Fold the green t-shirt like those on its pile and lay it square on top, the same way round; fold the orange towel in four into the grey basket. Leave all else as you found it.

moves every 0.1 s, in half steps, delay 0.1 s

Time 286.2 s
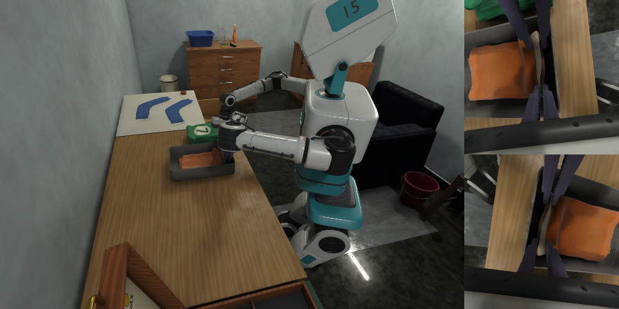C536 R490693528490597477405484473021e562615578 L496694503479597515595516527017e503606421

R500498500 L498498500
R500490500 L500488500
R500478502500500500503 L501478498500500500503
R499464504 L503466495
R499452506500500500509 L502454493498500500506
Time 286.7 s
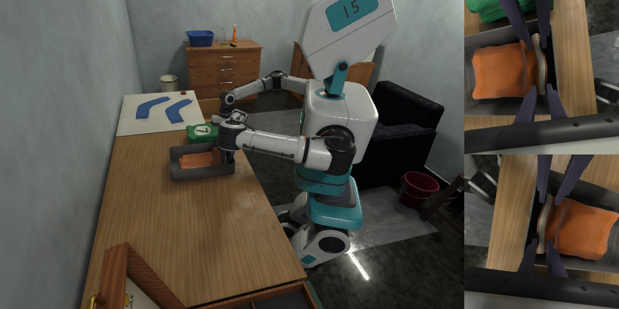C536 R490690528491597477405484473021e562614578 L496690502480597515595516526024e503605421

R500442508 L504440493e499460488
R500434510500500500515e507470504 L506434490500500500515e501454485
R499428511e505468505 L503430489
R497428511500500500515e503470503 L501428489500498500515
R499438511e499476502 L504438491
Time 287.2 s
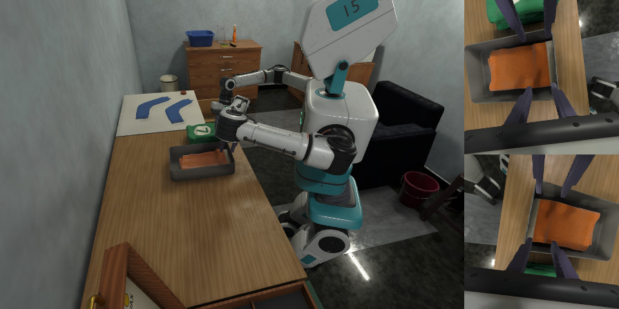C536 R489672531490597477405484473055e563608580 L497672500479597515595517527055e502594417

R498450509500500498500e500482498 L504452491
R497472505e498490499 L501470494
R500492500e500498500
Re502500501
R500502500
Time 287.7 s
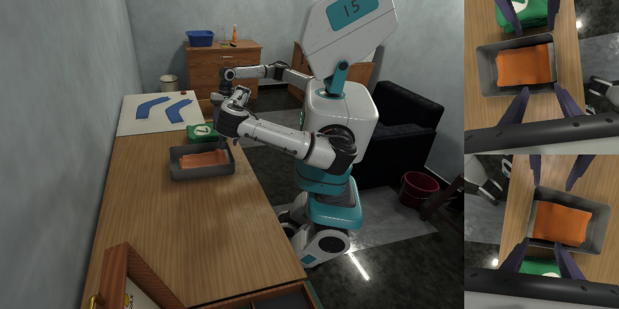C536 R489663532491597477405484473060e563603580 L498664498479597514595517527060e502588414

hold
hold
R502486518502500501506 L506488484496500499506
R505472538505502505515 L512474466494500499515
R509462551506504507500 L518464456492500502500
R508458558506504507525 L521462450490500502511
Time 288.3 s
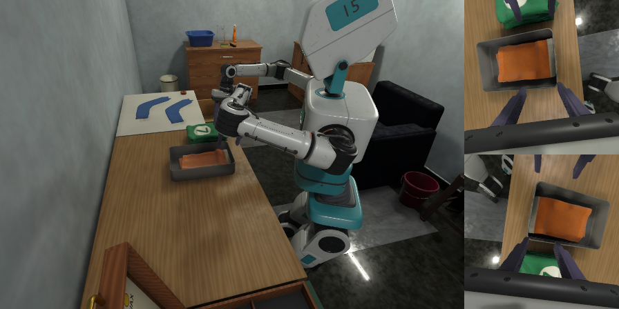C536 R490660538488597479405483474068e565602581 L499660493479597511595517527075e502587413

R509454562508502506500 L522460445490500502500
R509452564510504508510 L523458443488500501510
R509452564508504508500e532480513 L524456440488500501500
R510454566508504506509e531480511 L525456442488500501509
R509454564508504506500 L522458445488498501500
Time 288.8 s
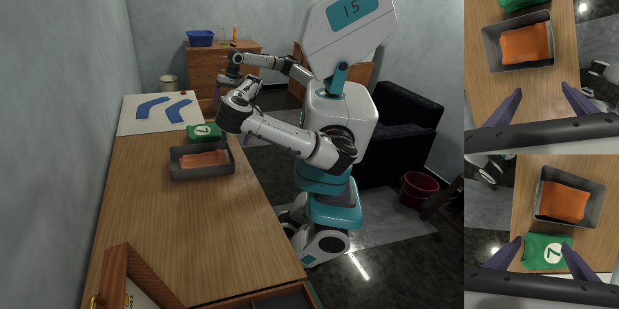C536 R493647555481597487406478475103e575598586 L506648478477597502594522525103e504578404

R508456558508504506506 L520462448490498500506
R507462552508502506500 L520466454490500502500
R506470542507502504500 L515472461492500502500
R502482524 L509484477
L502496491498500499500
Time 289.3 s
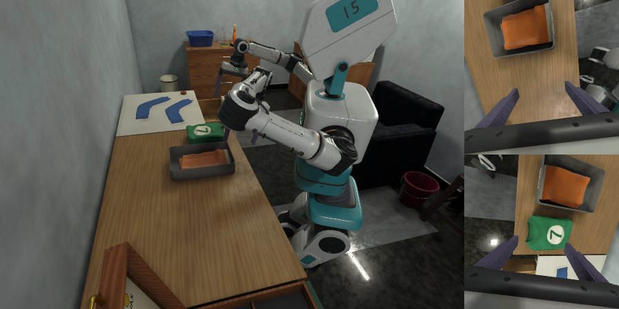C536 R495636569475597494406474476110e581595588 L511639466475597495594526523110e506572397

R500500500500500500500
R500502500
hold
hold
hold
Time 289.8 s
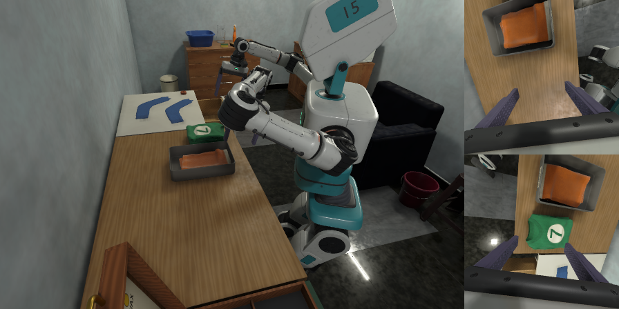C536 R495636569475597494406474476110e581595588 L511639465475597494594525523110e506572397

hold
hold
hold
hold
hold
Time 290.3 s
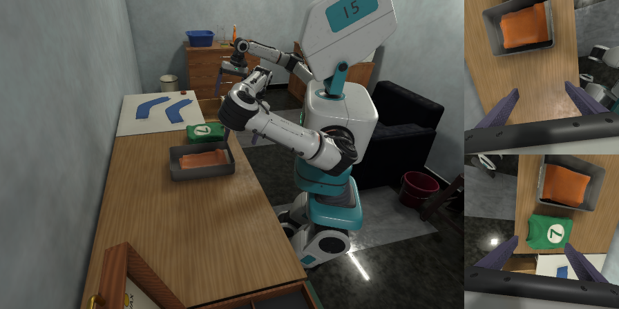C536 R495636569475597494406474476110e581595588 L511639465475597494594525523110e506572397

done
